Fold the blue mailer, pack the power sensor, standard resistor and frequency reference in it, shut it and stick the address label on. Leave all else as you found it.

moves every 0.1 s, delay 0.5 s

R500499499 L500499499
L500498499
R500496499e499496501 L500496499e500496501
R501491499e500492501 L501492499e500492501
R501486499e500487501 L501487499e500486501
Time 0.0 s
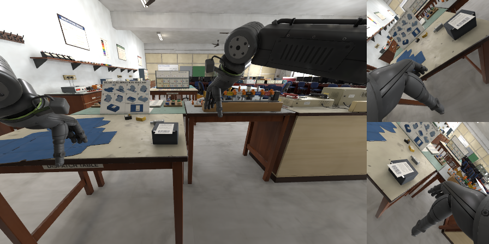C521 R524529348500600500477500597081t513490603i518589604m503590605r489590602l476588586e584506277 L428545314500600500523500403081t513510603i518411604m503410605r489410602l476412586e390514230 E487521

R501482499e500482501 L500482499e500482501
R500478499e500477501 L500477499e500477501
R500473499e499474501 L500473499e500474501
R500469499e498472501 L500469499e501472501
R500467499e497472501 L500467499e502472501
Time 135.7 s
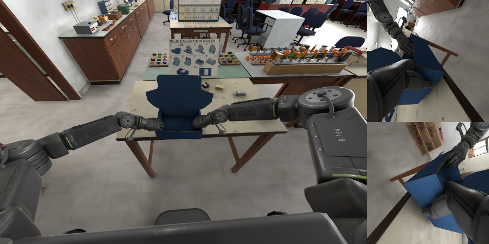C550 R523642356505592539400506498006t512531604i517549604m503550604r489548602l477550591e590555301 L462639349504592539400506495006t511460604i518441605m503441605r489439602l477434592e393578278 E496550

Lr500502500l500501500 B548452550
Ll500501500 B548452549
Lt501487494 B546453548
Lr500502499l500501500 B543456545
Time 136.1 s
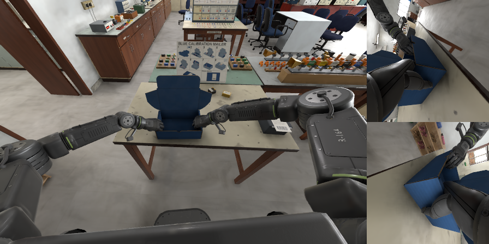C550 R523642356505592538400506498006t512531604i518549604m503550604r489549602l477550591e589555303 L461640349503592539400506495006t511460604i518441605m503441605r489440602l477435592e393578277 E496550

Ll500501500 B539461541
B534466535
Ll500501500 B528471529
Lr500501500 B521478522
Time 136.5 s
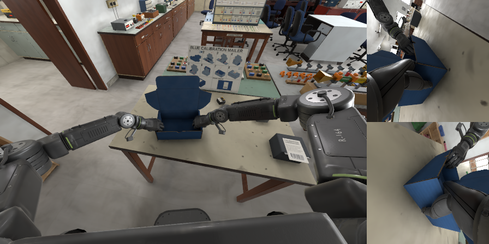C550 R523642355504592538400506498006t512531604i518549604m503550604r489549602l477550591e588555298 L461640348503592539400505495005t512459604i518441605m503441605r489440602l477436592e391578276 E496550

Ll500501500 B513486514
B506494506
Ll500501500
hold
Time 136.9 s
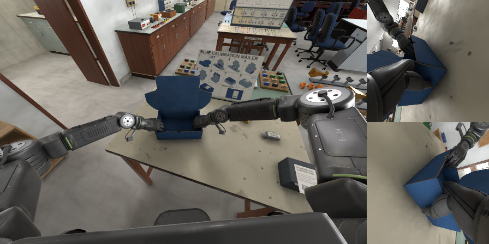C550 R522642355504592538400506498006t512531604i518549604m503550604r489549602l477550591e588555299 L461640348503592539400505495006t511459604i518441605m503441605r489440602l477437592e391578276 E496550

Ll500501500
Rt501513495
hold
Ll500501500
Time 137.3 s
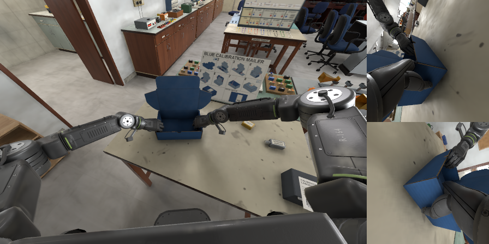C550 R522642355504592538400505498006t512531604i518549604m503550604r489549602l477550591e588555301 L461640348503592539400505495005t511459604i518441605m503441605r489440602l477437592e392577276 E496550

hold
hold
R499499491500503500500e497491502 L501499496500502500500t501487495l501501500
R500499484500505500500e491480505 L503499493500505500500
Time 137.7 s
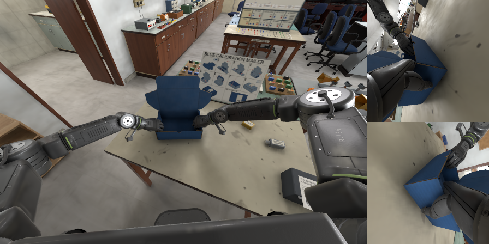C550 R523642355505592538400506498006t512531604i518549604m503550604r489549602l477550591e589555302 L461640348503592539400506495005t511459604i518441605m503441605r489440602l476438592e393578277 E496550

R500499477500506500500e497481502 L503499491500507500500
R499499471499507501500e514503492 L504499489500509500500l500501500e501502500
R499499465500509501500e532529479 L505499487500511500500t501486494
R501498462500512501500 L507499485500513500500
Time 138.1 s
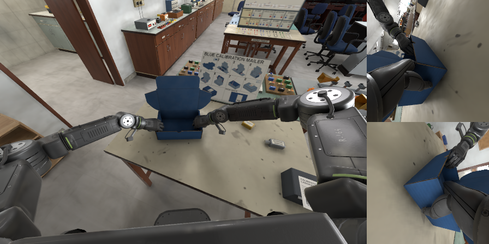C550 R523642355505592538400506498006t512531604i518549604m503550604r489549602l477550591e589555302 L461640348503592539400506496006t511459604i518441605m503441605r489440602l476439592e393578277 E496550

R502497462501513501500t501515495 L508499484500514500500r501502500
R501497462501513501500 L507500484500514500500m501503499l500501500
R500498461501512501500 L506500484500514499500
R500498462501512501500i499498500 L506501486500512499500r500502500
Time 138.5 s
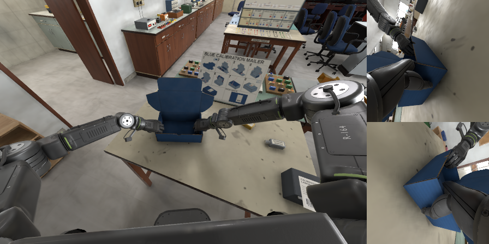C550 R523642348508592537400506505006t511531604i518549603m503550604r489548602l477550591e590551302 L462640345507592538400505504006t511460604i518442605m503442605r489441602l477440592e393578276 E496550

R500499463501511500500 L505503490500509499500
R500502471500509500500 L504505493500506500500l500501500
R499506483t502515495 L503507496
R499507492 L501507497
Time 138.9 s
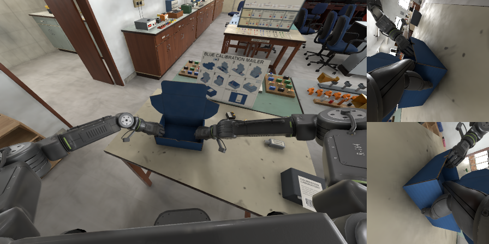C550 R524642335513592536402506520007t511530605i518548603m503550604r489548601l477550591e601563293 L464640341512592537402505520006t511461604i518442605m504443605r490442602l477440592e392579276 E496550

L501506498499500500500
Rt505514495i500496498 Lr500503499
Lt504486494
Rt507514495
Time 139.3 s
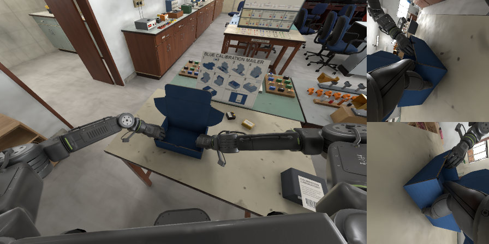C550 R525643324517592535405505532006t511531604i517549604m503550604r489548602l477550591e606570286 L465640338517592536405506530006t511460604i518442605m504442605r490442602l477441592e393580276 E496550

Lr500502499
Rt505510497i500497499 Lt503489496m500502499r500502500
Rt502503499i500499500r500499500 Lt501496499m500501500r500501500l500501500
Rt500499500i500501500m500501500r500501500 Lt500501500i500499500m500499500r500499500l500499500
Rt500499500m500502500r500502500l500502500 Lt500501500i500498500l500498500
R500502499t500499500i500502500m500503500r500503500l500503500 Lt501501499i500497500m500498500r500497500l500497500
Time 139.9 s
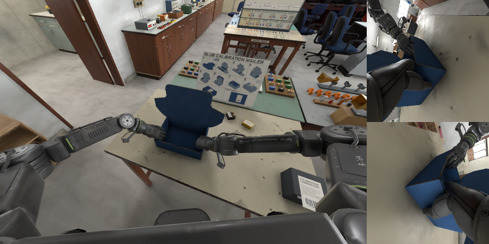C550 R525643324517592535406505533006t509531604i516549604m503550604r489549602l477550591e606571286 L465641338517592536405506530005t509460604i518442605m504442605r489441602l476441592e393581276 E496550

R500502499501500500500t500498500i500503500m500503500r500503500l500504500 Lt501502499i500497500m500497500r500497500l500497500
Rt501493500i500507501m500506501r500507500l500508500 Lt501507498i500494500m500494500r500494500l500494500
Rt503485500i500514502m500511501r500509500l500510501 Lt503519498i500488500m500489500r500490500l501492500
Rt504482500i501520502m500515501r500514500l500514500 Lt503522500i500488501m500489500r500490500l501492500
Rt503481500i501528500m500516500r500517501l500516500 Lt502517501i500493501m500494500r500495500
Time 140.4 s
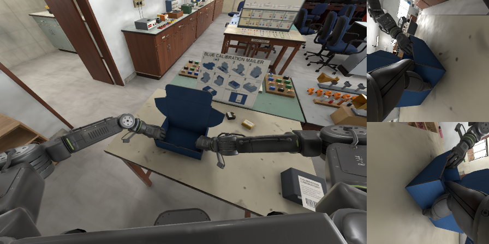C550 R525644323517592534406505533009t508529604i516550604m503551604r489550602l477551591e606571286 L465642338517592535405506530009t508463604i518441605m504441605r489441602l476440592e393581276 E496550

Rt502482500i502534498m500518500r501515501l500516498 Li500499500m499500500r501500500l500499500
Rt501486500i503535495m500514500r500515500l501512498 Lt501502501i500503500m499503500r500503500l500502500
Ri503528494r500511499 Li500504500m500504500r500504500l500503500
Ri502511496l500504499 Li500504500m500504500r500505500l500504500
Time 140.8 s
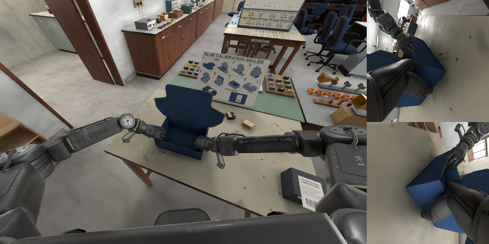C550 R524644323517592534406505533026t510520604i516556604m503560605r489558602l477560592e606572286 L465642338517592535405506530028t511473603i518432605m504433605r489433602l477432592e393581276 E496550

Ri499492503l500503499 Li500504500m500505500
Ri499485505r500501500 Li500504500
Ri499485505 Li500504500m500502500
Ri500491502
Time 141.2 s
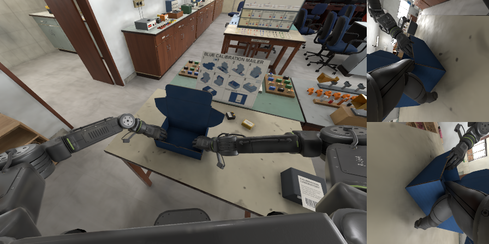C550 R524644323517592535406505533074t512499605i518592603m503579605r490577603l477578590e606572286 L466642338517592535405506530043t512485604i518429605m503431605r489431602l477431592e394581276 E496550

Ri500492502
Ri500491502
Ri500491502
Ri501491501
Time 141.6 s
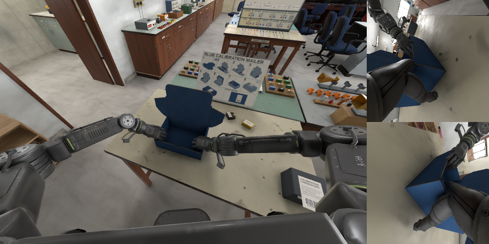C550 R524644323517592534406505533076t512497604i518589604m503581605r489582602l477582589e606572286 L466642338517592535405506530037t513485604i518434605m503436605r489435602l477434592e394581276 E496550

R502498500i501491501 L500498500
R502481500i501491501 L500479500
R502460499i501493501e506477501 L500457500
R502444499i500501500e509467500 L500440499
R504440498500502500500i500505500e510466497 L498435497500499500500
R512447499500506501500e515471489 L493441494499496500500
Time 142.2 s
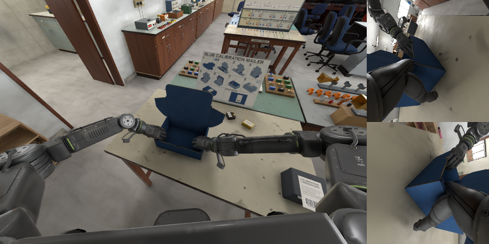C550 R524644323516592535406504533073t512497604i517583605m503581605r489582602l477582589e606572286 L466642338517592535405506530036t513485604i518436605m503436605r489435602l477434592e394581276 E496550

R524457500500511501500 L486450491497491499500
R541473502499519502500 L473465486494482498500
R555485503499525503500 L462477481492475498500e471480463
R566495504499531504500 L452488476490469497500e469480453
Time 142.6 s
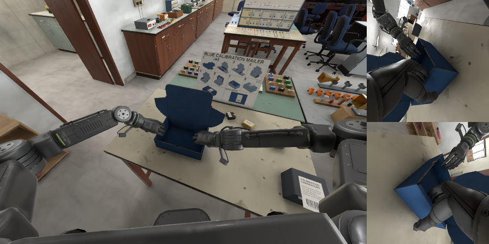C550 R525630323517592535406505533069t512497604i518576606m503581605r489582602l477582589e608565285 L465627338517592535405506530036t513485604i518436605m503436605r490435602l477434592e391576276 E496550

R572500504499533503500 L447495473489465497500
R575503504500535503500 L444499472489463497500
R576503505500535503500 L443500472489463497500
R577504505500535503500 L442500472489463497500
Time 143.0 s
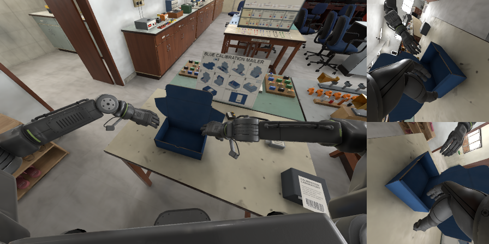C550 R534617324520593532412503547071t512497604i518581606m503581605r489582602l477582589e614557279 L459611335513593533402508516036t513485604i518436605m503436605r490435602l477434592e385567271 E496550

R577503506499535504500 L442500472488463497500
R577504506499535504500 L442500472488463497500
R577503505499536504500 L442499473488463497500
R577504505500535503500 L442499473488463497500
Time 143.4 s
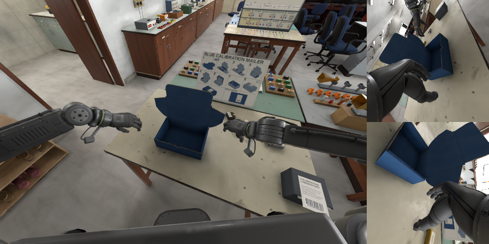C550 R559617325526594522436500577071t512497604i518581606m503581605r489582602l477582589e624556262 L441609326504597525404511474036t513485604i518436605m503436605r490435602l477434592e374561254 E496550

R576504505500535503500 L445499474489465498500
R569510505499531502500 L461500481492475499500
R559518504499527502500 L480500490
R543531503500519501500 L494500497499496500500
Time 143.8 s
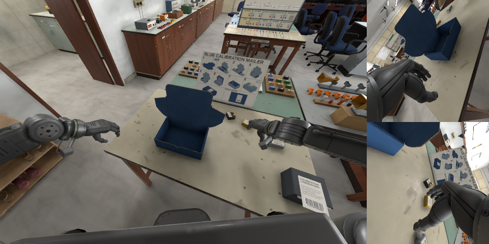C550 R585618327527596509473499596071t512497604i518581606m503581605r489582602l477582589e627554248 L420610316499599512425508434036t513485604i518436605m503436605r490435602l477434592e370555234 E496550

R528539502500513501500 L499500500500499500500
R514532501
hold
hold
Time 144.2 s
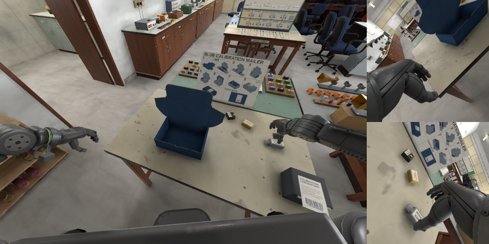C550 R610620329525597497512500599071t512497604i518581606m503581605r489582602l477582589e628553242 L404609308500600500455500411036t513485604i518436605m503436605r490435602l477434592e370549220 E496550

hold
hold
hold
hold
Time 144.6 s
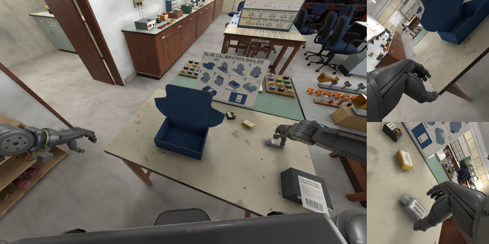C550 R620631329522597493527500596071t512497604i518581606m503581605r489582602l477582589e627554245 L403610308500600500457500410036t513485604i518436605m503436605r490435602l477434592e370548219 E496550

hold
L500500499
hold
hold
R504510500500500499500t500505500i500497500m500495500r500494500l500496502
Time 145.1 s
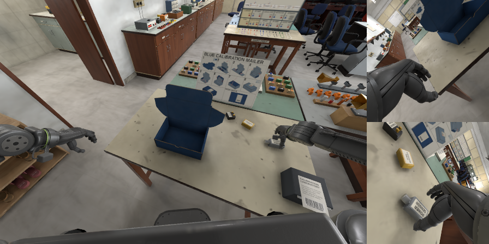C550 R620632329523597493527500596071t512497604i518581606m503581605r489582602l477582589e627555246 L403610308500600500456500410036t513485604i518436605m503436605r490435602l477434592e370548219 E496550

R507520501500501499500
R506528501t500505500
R503528500t500504500i500497500m500495500r500495500l500496502
R501520499t500505500m500495500r500495500l500495501
Ri500497500m500495500r500495500 L499500499
Rt500504500i500497500m500495500r500495500l500495500
Rt500504500m500495500r500495500l500495500
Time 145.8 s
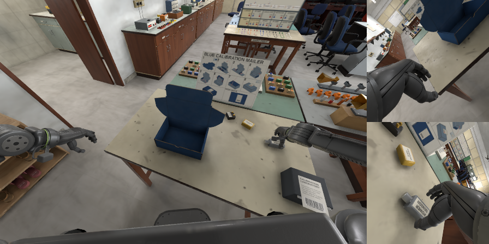C550 R621636330523597493528500596064t513501605i518578606m503577605r489577602l477579590e627555248 L403610308500600500456500410036t513485604i518436605m503436605r490435602l477434592e370548219 E496550

Rt500504500i500497500m500495500r500495500l500495500
Rt500504500m500495500r500495500l500495500
Rt500504500i500497500m500495500r500495500l500495500
Rt500504500i500497500m500495500r500495500l500495500
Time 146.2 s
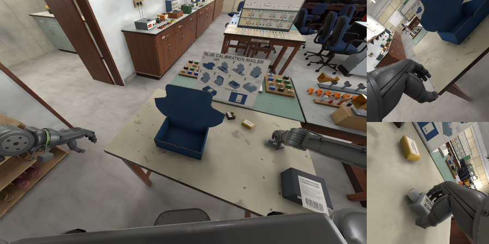C550 R622643330523597493528500596055t513506605i518575606m503572605r489571602l477573592e626557251 L403610308500600500456500410036t513485604i518436605m503436605r490435602l477434592e370548219 E496550

Rt500504500i500497500m500495500r500495500l500495500
Rt500504500i500497500m500494500r500495500l500495500
Rt500504500i500496500m500494500r500495500l500495500
Rt500499500i500495500m500500499r500501500l500495500
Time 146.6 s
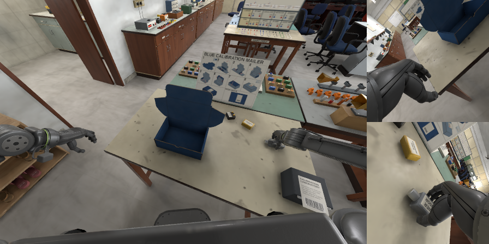C550 R622643330523597493528500596046t513510605i518572606m503566605r489565602l477567592e626557251 L403610308500600500456500410036t513485604i518436605m503436605r490435602l477434592e370548219 E496550

Ri500495500r500501500l500495500
Ri500494499l500495500
Ri500493500l500495500
Ri500494500l500495500
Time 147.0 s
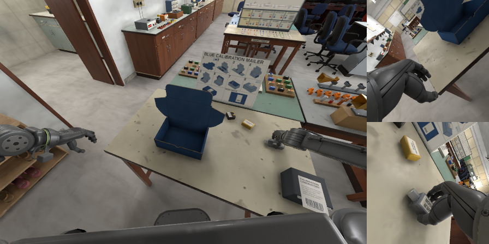C550 R622643330523597493528500596039t513513605i518568606m503561606r489560602l477561592e626557251 L403610308500600500456500410036t513485604i518436605m503436605r490435602l477434592e370548219 E496550

Rt500505499i500498499r500499500l500503500
Rt501516498i500495499m500497500r500498500l500506500
Rt502525495i500491497m500495499r500497499
Rt502525494i499488497m500494499r501496499
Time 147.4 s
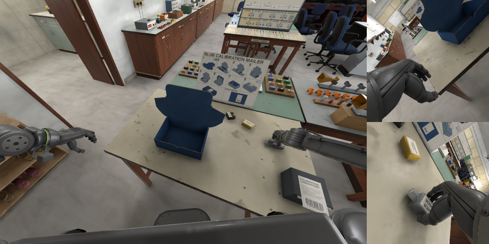C550 R622642330523597493528500596037t513512605i518562605m503562605r489561602l477555592e626557251 L403610308500600500456500410036t513485604i518436605m503436605r490435602l477434592e370548219 E496550

Rt501525493i499485496m501492498
Ri499484496l500498500
R500496499i500484496
R500478499m500492498
